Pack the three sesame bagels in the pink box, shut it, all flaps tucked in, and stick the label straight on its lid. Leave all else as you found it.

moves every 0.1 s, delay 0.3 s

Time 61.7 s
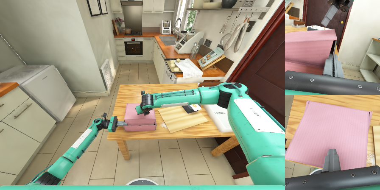C542 R497647360485592536592500539000e594573325 L470663346600499502502495400002e389647257 E500542

hold
L501499497
L501499495502501501510
L501498496502501501507
L500498498
R501499499 L495499499
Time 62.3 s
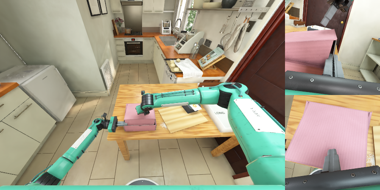C542 R497647360485592536592500539000e594573325 L470663346600499502502495400003e389647256 E500542

R501500499 L490499499500500500505
R501503498 L481499498
R501507498 L474498498500500500509
R501513497 L469495499
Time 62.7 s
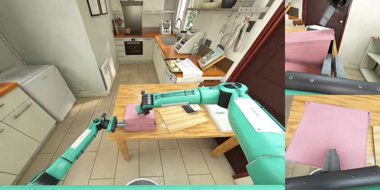C542 R497647360485592536592500539000e594573325 L467662345600500502502496400010e388647256 E500542

R501519495500499500500 L470493499
R501522494 L476494499
R501522495e497512499 L484495498
R501522495e497512499 L492497499
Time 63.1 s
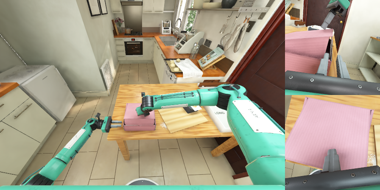C542 R498652360485592536592500539000e594575325 L457661345600500502502496400019e384645255 E500542

R502520496e497511499 L498498499
R501517497
R501513498
R501509498
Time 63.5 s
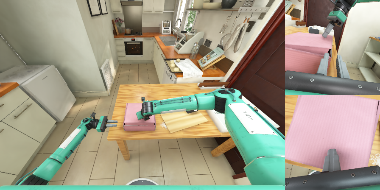C542 R498661358485592536592500540000e594580325 L451660345600500502502496400019e380642254 E500542

R501506499
hold
hold
hold
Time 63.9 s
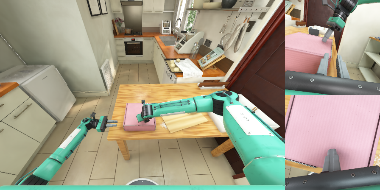C542 R498666357485592536592500540000e593584324 L451660345600500502502496400019e380643254 E500542

hold
R500501500
R500503500
R500503500
R500503500
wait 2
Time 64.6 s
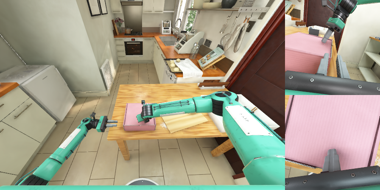C542 R498667358485592536592500540000e592584324 L451660345600500502502496400019e380643254 E500542

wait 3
R506500502502495500500 L502496503497497498500
R514496503504489499500 L505493507492494497500
R530490506508482498500 L508489512487491495500
R543486508512476498500e545478484 L511485516483488492500
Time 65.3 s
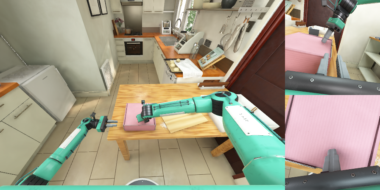C542 R498667358484592536591499541000e593584324 L451660346600500502502496400019e380643254 E500542

R552486511515475497500e551477478 L512484517480486491500
R555489512517476497500e551480473 L511485518479485491500
R555493512517477496500e549486469 L509487518479485492500
R555494512517478496500e546488466 L508488517479485492500
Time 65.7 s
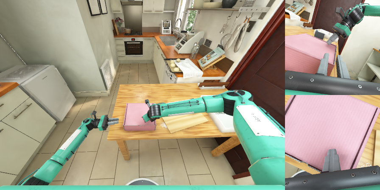C542 R511663361476587543576489564000e611576317 L454655351598493517515474405019e382645251 E500542

R556495512518480495500e542492464 L507489515479486492500
R556496511518481495510 L507491513479486492495
R556498510518482495507 L505492512479486493500
R556498511519483495500 L504494511478486493497
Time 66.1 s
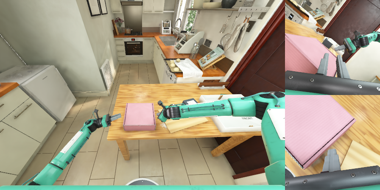C542 R531660366466578553554470579000e626572307 L458650358592490538527448419019e382645248 E500542

R555498510519485495500 L503495511478486493500
R554500508518487495513 L503495510478487494500
R549501506516490496500 L502496508480489495500
R544502504514492496500 L501496506483490496500
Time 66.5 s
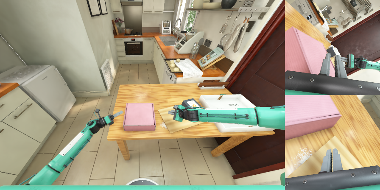C542 R558659372455563563526442577004e644573285 L460647365580497560534420451011e376641248 E500542

R541502503513493496513 L500497505484490496496
R542503502513495495500 L499497505483490496500e474450542
R542504501513498496500 L499498505483490497500e482453541
R544505499512501496506e502526469 L500499505482490497494e489457539
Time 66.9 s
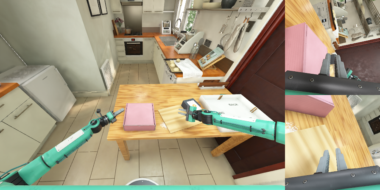C542 R578660374449552569511425565027e650584269 L462646368570510570533408481005e362625261 E500542

R548506498512505495500e501522471 L501498506481490497500e495460538
R550505498512509494500e499524470 L501498506480490497500e499463535
R547506498513510492500e495530468 L502497506480491498500e503467533
R544503499514510491500e490535469 L503497506481491498500e506471530
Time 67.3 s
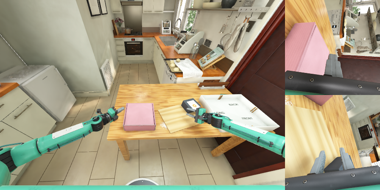C542 R594662375450544574504415553036e652592258 L462645370562523575529404506000e357610273 E500542

R538502499513508491500e487535473 L504496507480490498500
R529500499512505491500e488528481 L505495508478489498500
R517499499509502494500e491519490 L506494510476489499500
L508493510475489500500
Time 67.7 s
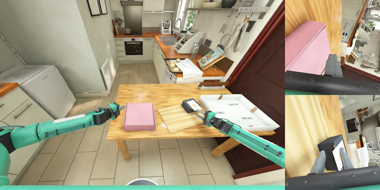C542 R615664374464534587500407536036e650603245 L463644373552543574522410536000e357597286 E500542

R500498500 L509490512475489500500
L510489512475489500500
L511488513475489501500
L512487513475489501500
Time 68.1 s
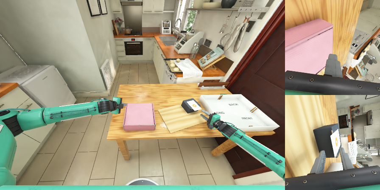C542 R624665374470526592493403525036e647611239 L466642378542565563513427567000e363584299 E500542

L511487511479491501500
L508490507485494500500
L504494503491497500500
L500497500
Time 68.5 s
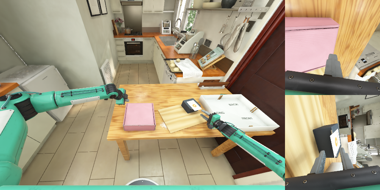C542 R624665374471526592493403525036e647611239 L471638384532585542501456590000e375574312 E500542

hold
hold
hold
hold
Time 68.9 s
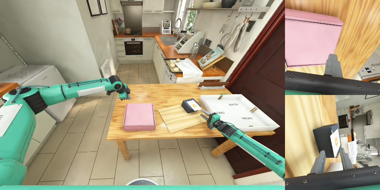C542 R623665374471526592493403525036e647611239 L473635386530591530496470595000e381572316 E500542

hold
R497499499 L498500499
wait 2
R499498498
L499499499
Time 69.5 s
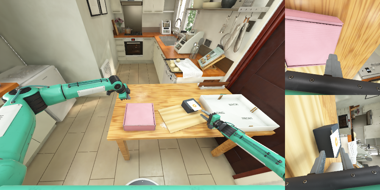C542 R623665374471526592493403525036e646611239 L473636386530591530496470595000e381572316 E500542

R499498500
R499499504
R498500509
R497502515
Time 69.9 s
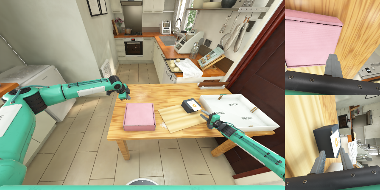C542 R623665374471526592493403525036e646611239 L473636386530591530496470595000e381572316 E500542

R496503519
R495503518
R495503515 L499499499
R495502510
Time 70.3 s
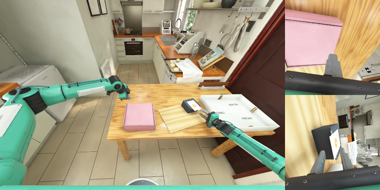C542 R623665378471526592493403525036e646612243 L473636386530591530496470595000e381572316 E500542

R497501506
R498499502
hold
hold
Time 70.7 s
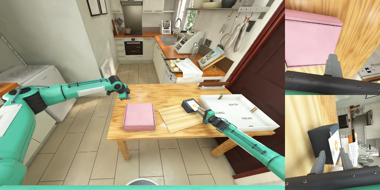C542 R621667385470526592493403525036e643614250 L473636386530591530496470595000e381572316 E500542

R499499499500500499464
hold
hold
R499498499
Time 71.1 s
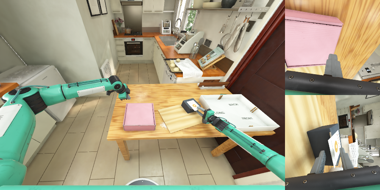C542 R621667385471526592493403525036e643614250 L473636386530591530496470595000e381572316 E500542

hold
hold
R499505498
R499500498
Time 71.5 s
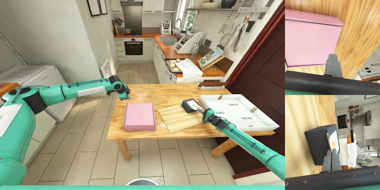C542 R621666386471525592493403524000e643614251 L473635386530591530496470595000e381572317 E500542

R499493498
R497481498
R491471498499498500500
R475472497499496499500
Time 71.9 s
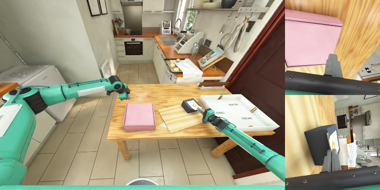C542 R621666386471525592493403523000e643614250 L473636386530591530496470595000e381572316 E500542

R460476498498495499500
R449483499
R445486500499498499500
R442489498
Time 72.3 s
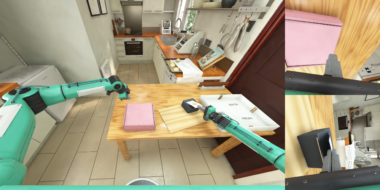C542 R614656385468527591491404525000e647606250 L473635386530591530496470595000e381572316 E500542

R443488498500500499500
R442491497500501499500
R443490498500502499500e476532511
R443490497500502500500e472534511
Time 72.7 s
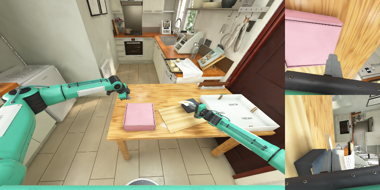C542 R591650385466529589489404527000e644612253 L473636386530591530496470595000e381572316 E500542

R442491497500503500500e469533513
R443491497501503500500e465533515
R443492496501503500500
R444492494500504500500
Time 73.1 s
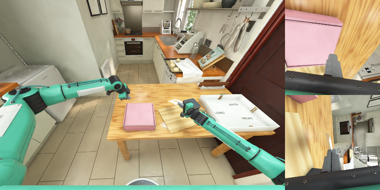C542 R570647385468530590489405528000e636622256 L473635386530591530496470595000e381572316 E500542

R444492493500505500500
R444493491500506500500
R445495489501507500500
R446497485501509501500
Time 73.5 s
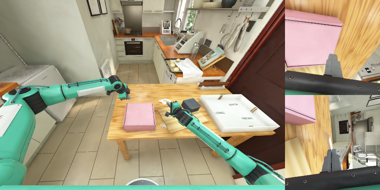C542 R544644383474529592491404528000e616639263 L473635386530591530496470595000e381572316 E500542

R447500482501510501500
R448503480501511501500
R449505479502510501500
R451507479502508501500
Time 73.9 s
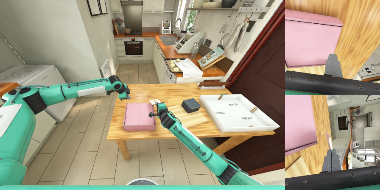C542 R524643380483529594494404528000e597649264 L473635386530591530496470595000e381572316 E500542

R454507479502506500500
R464506484501504500500
R477504489
R489502494
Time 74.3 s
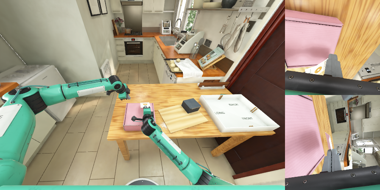C542 R503645372496527596499404527000e571658259 L473635386530591530496470595000e381572316 E500542

R498500497
hold
hold
hold
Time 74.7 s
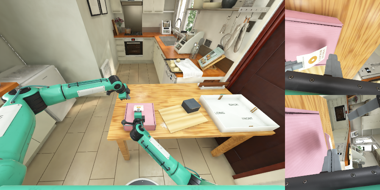C542 R491647367500526596500404526000e560659256 L473635386530591530496470595000e382572316 E500542

hold
R502499500
R503500500
hold
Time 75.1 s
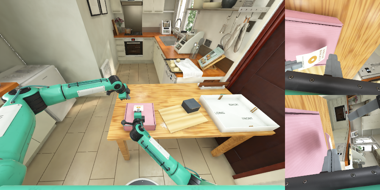C542 R491647367499527596500404527000e560659256 L473635386530591530496470595000e382572316 E500542

hold
L502499499
R501504498501501500500 L506502498
R501511496 L511507497
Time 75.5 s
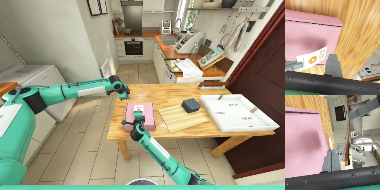C542 R492648367499527596500404527000e560659256 L473635386530591530496470595000e381572316 E500542

R501518494 L519514496
R502522494 L525519496
R502523493 L528523496e523512511
R501520493 L526525496e523512510
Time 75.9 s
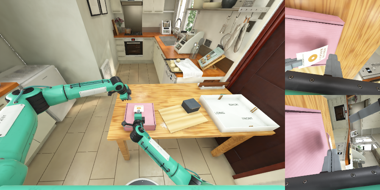C542 R492651366500526597500403526000e560659255 L476638385530591530496470595000e383573317 E500542

R500517494 L524527496e521513508
R500515495 L521529496
R501512496 L516531496
R501507497 L512530497
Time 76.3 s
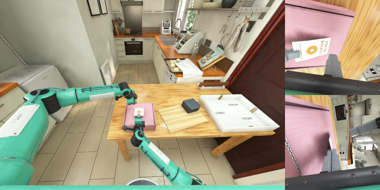C542 R492661364500526597500403526000e561660250 L488650384530591530496470595000e393579322 E500542

L507525498
R500500499 L504519498
L501511498
L500505499
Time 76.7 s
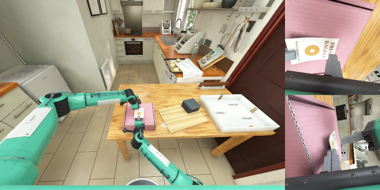C542 R492665363500526597500403526000e561660249 L493661383530591530496470595000e398585322 E500542

L500502499
hold
hold
L500497496
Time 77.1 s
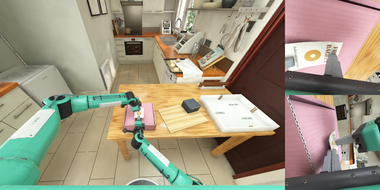C542 R492665363500526597500403526000e561660249 L494665383530591530496470595000e400588322 E500542

L500493492
L501491484
L501493478
L500501479e493499497
L500509485
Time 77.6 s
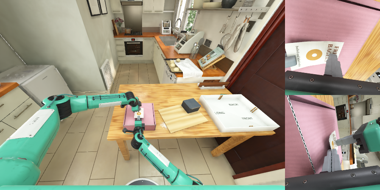C542 R492665363500526597500403526000e561660249 L493664381530591530496470595000e399588322 E500542

L501509492
L501506496
L501505497
hold
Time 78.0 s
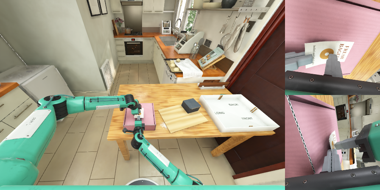C542 R492665363500526597500403526000e561660249 L493665374530590530496470595000e396588321 E500542

hold
R500496500501500500512
R500495500
R500497499
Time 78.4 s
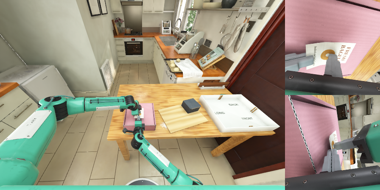C542 R492665363500527596500404527000e561660249 L494666374530590531496469595000e396588321 E500542

R501498498
R501498493
R501497486500500501503
R502495479e507502489
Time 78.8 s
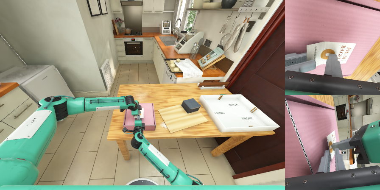C542 R492664363501526597500403526012e561660250 L493666374530590530496469595000e396588321 E500542

R505493474500500500509
R516488477
R527484483500500500509 L500502498
R537481491 L501498495
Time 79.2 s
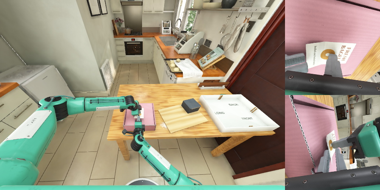C542 R492662357500526597501403526024e564661244 L494666374530590530496469595000e396588321 E500542

R543479494500500500507 L501494491
R545477496 L500492483
R543478496 L500492477
R534483497e530492500 L501500478
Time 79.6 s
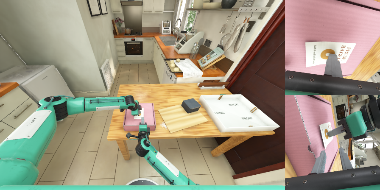C542 R504656351500526596501404526040e576660239 L494665373530591530496470595000e395588320 E500542

R523488498 L501508484
R511494499 L500509492
L499506497
L499503499
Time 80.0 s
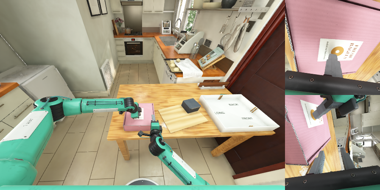C542 R519648349500526596500404526040e587658238 L493664366530590530496470595000e393588319 E500542

hold
hold
hold
hold
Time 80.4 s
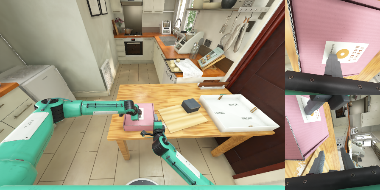C542 R522647349500526597500403526040e589657238 L494666364531590530496470595000e392590319 E500542

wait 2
R500500500 L499497499
L498491499500500501510
L495482498
L491474495500500500510e489483499
L482471492
L473472490500500500511
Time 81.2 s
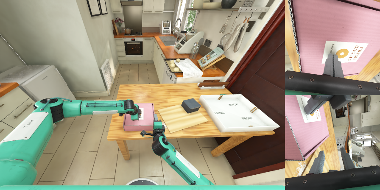C542 R522647349500526597500403526040e589657238 L493665364530591530496470595010e392589319 E500542

L468473488
L466473487500500500509
R500499499 L466474487
L468475488
